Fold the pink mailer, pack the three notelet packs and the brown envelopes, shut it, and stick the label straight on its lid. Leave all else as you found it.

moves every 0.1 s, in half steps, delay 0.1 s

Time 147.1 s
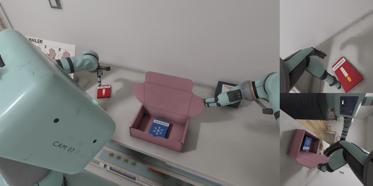C542 R563617366473571566407498464035t513516605i517563606m503563605e588606279 L441649448500600501511501401081t512511603i518413605m504411606e385597376

L499496498
R497496497500500500500
hold
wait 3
R498498499 L498496499
L496496499
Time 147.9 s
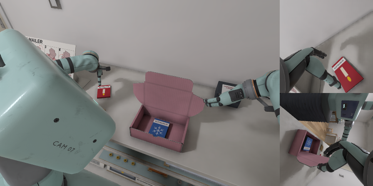C542 R564616366473571565408500462035t513516605i517563606m503563605e588605280 L441649448500600501511501401081t512511603i518413605m504411606e385597376

hold
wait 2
Li500496499
Lt500505498i500490496m500496498
Lt498513493i500484491m500489493
Lt500517489i500483489m500486491
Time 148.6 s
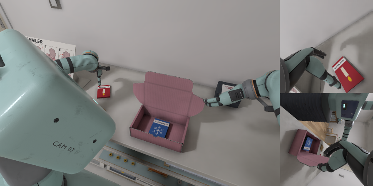C542 R564617366473571565408500462035t513516605i517563606m503563605e588605280 L441649448500600501511501401081t512511603i518409604m504410605e385597376

Lt499515489i500486489m500486490
Lt501509492i500493493m500488491
Lt501505495i500494494
Li500497496
hold
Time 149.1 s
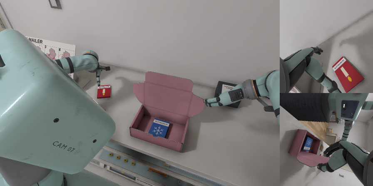C542 R564617366473571565408500462035t513516605i517563606m503563605e588605280 L441649448500600501511501401081t512530590i518392592m504391592e385597376

L501508498t500499500i500503501m500501500
L502528499t500495503i500505504m500503501
L503552497t500498501i500500501m500501500
L505576497t500493505i500503502m500503502
L505580497t500501500i500501500m500499500e523538499
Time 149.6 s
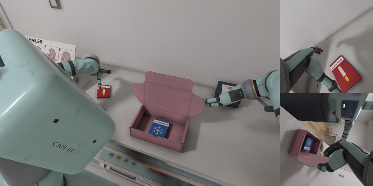C542 R564617366473571565408500462035t513516605i517563606m503563605e588605280 L442656448500600501511501401081t513528591i518393593m504392592e387601376

L501566496t500496503i500504502m500501501
L499544496t500503498i500498498m500499500
L499526496i500497499
L499512498t500498502i500503503m500504504
Lt500492507i500510508m500510508
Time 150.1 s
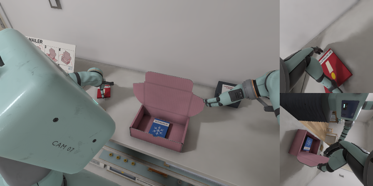C542 R564617366473571565408500462035t513516605i517563606m503563605e588605280 L443672447500600501511501401081t513528592i518393592m504392592e390608376

Lt500489508i500513509m500512509
Lt500491506i500513508m500512508
Lt500498502i500507504m500507504
Lt500501498i500504501m500500498
Lt500501498
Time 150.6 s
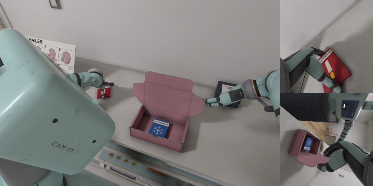C542 R564616366473571565408500462035t513516605i517563606m503563605e588605280 L443673448500600502511502401081t513521599i518403601m504403602e390609375

Lt500492503i500512505m500509503
L499494498t500486506m500511506
L499486498t500485506i499512505
L499464498m500507502
L501430498t500484505i499511504m500506501
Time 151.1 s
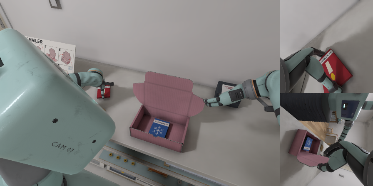C542 R564617366473571565408500462035t513516605i517563606m503563605e588605280 L443672447500600502511502401081t513521598i518406602m504407604e390608375

L499410498t500484506i500512504
L499406498t500483505
L503408488500512500500
L511418470500534500500t500481505i499514504m500508501e470456495
L518440455498550499500t499481505i499516505m500509502
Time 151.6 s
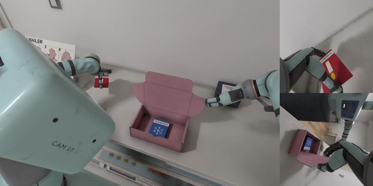C542 R564617366473571565408500462035t513516605i517563606m503563605e588605280 L443650447500600502507502400081t513518599i518406602m503406604e385598376

L520468446498562499500
L522488440498568499500t499479505i499518506m500511502
L525496438498568499500
L524500440500568500500t499477506i499519506
L524500440498568499500t499476506i499519506m501512502
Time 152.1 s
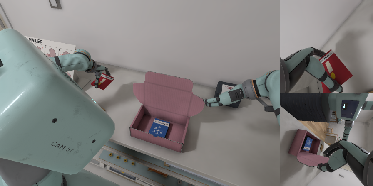C542 R564617366473571565408500462035t513516605i517563606m503563605e588605280 L449642432500600501452501412081t513518600i518406602m503405604e374593372

L525500438498568499500t499474506i499520506
L525500438499570498500t500472506
L525500438499570498500
L526500441498568499500t500470505m501514502
L527500439498568499500t499474504i500503501m502521503
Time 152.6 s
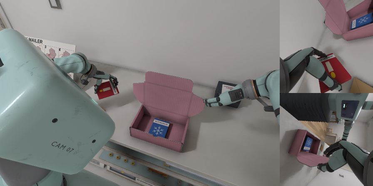C542 R564617366473571565408500462035t513516605i517563606m503563605e588605280 L456643416501600501408501460081t513514601i518420607m503402603e371595370

L527500439498568499500m502523503
L536500436500568500500m502522503
L555500429500568500500
L579500430498554499500
L604502437498528499500
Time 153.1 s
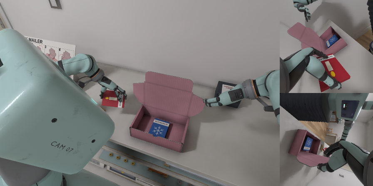C542 R564616366473571565408500462035t513516605i517563606m503563605e588605280 L466643398501600501403501523081t513512602i518423607m502400603e379601373

L620502442500512500500i499500500m503523503
L623498443
L623498445
L623498445501502498500t498476503i499500500m502522504e616500501
L609498451501502498500e606496494
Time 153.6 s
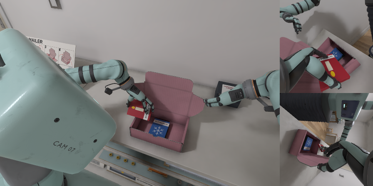C542 R564617366473571565408500462035t513516605i517563606m503563605e588605280 L498644383500600500407500537081t513511602i518422607m503400602e406604379

L584498464
L551498477
L517498491t499482502i499499500m502521504
L501498498t499489502i499497499m502520504
Lt498494501i499496499m502518504
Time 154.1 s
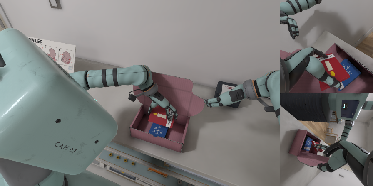C542 R564617366472571565408500462035t513516605i517563606m503563605e588605280 L518645374500600500408500538081t513510603i518420607m503398602e425603377

R496496499 Lt498498500i499495499m502517504
Lt499499499i499494498m501516503
Lt499500499m501515504
Lt499500499i500496499m500513503
Lt499493502i500497499m501519504
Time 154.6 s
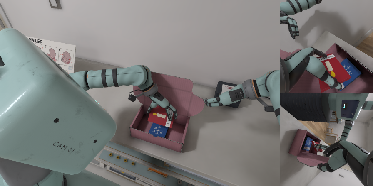C542 R564617366473571565408500462035t513516605i517563606m503563605e588605280 L518645374501600500408501538081t513514601i518417606m503401603e425604377

Lt499483504i500501500m501520503
Lt499474505i499509502m501521503
L496496499t498473504
Lt497476504i500506502m501518503
L496496499t497478503i500501500
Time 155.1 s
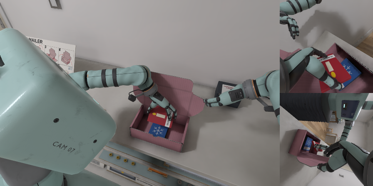C542 R564617366472571565408500462035t513516605i517563606m503563605e588605280 L518645374501600500408501538081t514513602i517420607m503402603e425604377

hold
Lm502522504
L496498499
L495508494
L492522491t497485502i499496499m502522504
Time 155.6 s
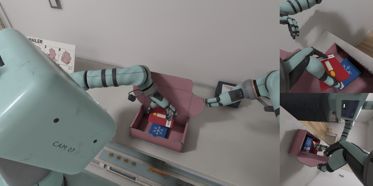C542 R564617366473571565408500462035t513516605i517563606m503563605e588605280 L518645374501600500408501538081t513510603i518423607m503399603e424604377

L488536486t497491501i500494499m503520504
L486546483t496495500i500493498m502518503
L491542489t497498499i500493498m502516503
L495534496t498499500i500497499m501512503
L499522504t500498501i500501501m500503502
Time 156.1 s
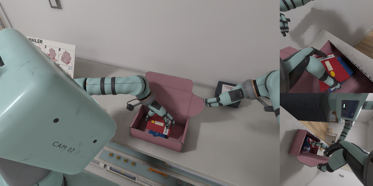C542 R564617366473571565408500462035t513516605i517563606m503563605e588605280 L516655372501600500408501538081t512512602i518417606m503400602e422610376

L502510507t501501500i500499499m500493496
L502506509t501502500i500496498m500494496
L502506509t501501500i500494498m500498497
L500508508t500501499i500492496m500502499
L500510506i500493497m500505501
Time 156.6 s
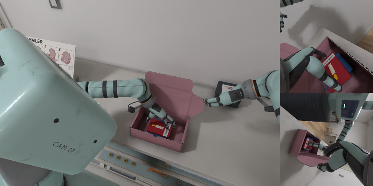C542 R564617366473571565408500462035t513516605i517563606m503563605e588605280 L517660374501600500408501538081t513516601i518415606m504396600e423613375

L501510504t500499500i500494497m500506502
L499506502t500501499i500492496
L498502501t500506497i500488494m500497497
Lt501511493i500484490m500490492
Lt501512492i500485490m500490492
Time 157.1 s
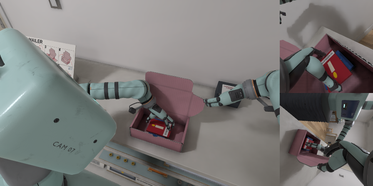C542 R564617366473571565408500462035t513516605i517563606m503563605e588605280 L517663375501600500408501538081t513517600i518408603m504402601e424614374

Lt499508493i500488491
Lt499504496i500491493
Li500493493
Li500495495
Li500497496
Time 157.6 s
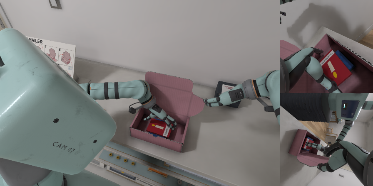C542 R564617366473571565408500462035t513516605i517563606m503563605e588605280 L517663375501600500408501538081t512529592i517393595m504392593e424614374

Li500497497
Li501498497
Li501498497
Li500498497
Li500497496
Li500497496
Li500497496
Li500498497
Li500498497
Li500498497
Li501498497
Li501498497
Li501498497
Li500497496
Li500497496
Li500497496
Li500498497
Li500498497
Li500498497
Li500498497
Li500498497
Li500498497
Li500497496
Li500497496
Li501497496
Li501498497
Li501498497
Li500498497
Li500498497
Li500498497
Li500498497
Li500497497
Li500497496
Li500497496
Li500498497
Li500498497
Li500498497
Li500498497
Li501498497
Li501498497
Li501497496
L498494499i500497496
L498482499i500497496
L499466498i500498497
L497446497i500498497
L497430497i500498497
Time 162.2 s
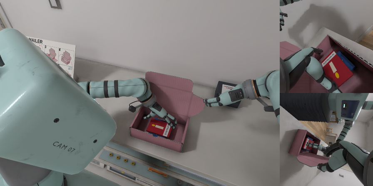C542 R564617366472571565408500462035t513516605i517563606m503563605e588605280 L517659375501600500408501538081t512529591i518392594m504392593e424612375

L499426496i500498497
L495430496t500498502i500509505m500503502
L473458507t500492506i500511506m500508507
L446486521t500492507i500509505m500504504
L413496534498498499500t500496502i500506502m500501500
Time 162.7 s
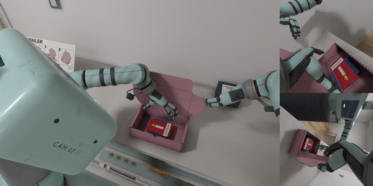C542 R564617366472570565408500462035t513516605i517563606m503563605e588605280 L515643375501600500407501538081t512527593i517401600m504395595e422603378

L389498542t500503497i501498498m500503501
L380500546500498500500t500500499i501496497m500506503e398494499
L377500547499498502500i500495497m500504504
L379500548499498502500t500497502i500496497m500503503
L381500548499494502500t500496502
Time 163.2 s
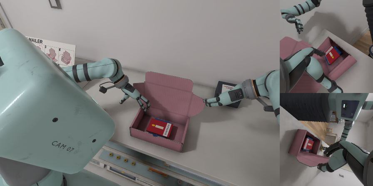C542 R564616366473571565408500462035t513516605i517563606m503563605e588605280 L487643387502600500407502536081t512522596i518406602m504401599e395603378

L384502545498478501500t501497502
L392504541498460501500t503498501m500501500
L411506534499448502500t501499501
L429506527500440500500t499500501
L441506524500438500500
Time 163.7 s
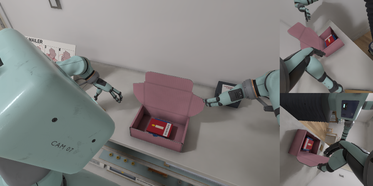C542 R563616366473571565408500462035t513516605i517563606m503563605e588605280 L457644399501600500400502509081t514518599i517406602m504403601e370599369

L444504521499438502500t499500500
L444504521499436502500
L444506521502436501500i500497498
L442506520502436501500i500497498
L444504519500440500500i500497498
